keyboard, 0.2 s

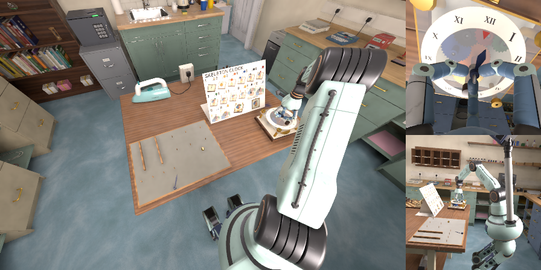R 465 589 546, 1 100 0, 100 -1 9, 18, tips 0 -17 132, 15 9 131, -15 8 132. Base. Head -24 55. Camera 679, 0 82 57, 100 0 0

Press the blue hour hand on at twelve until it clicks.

> z2 index 0 0 1 middle -1 1 0
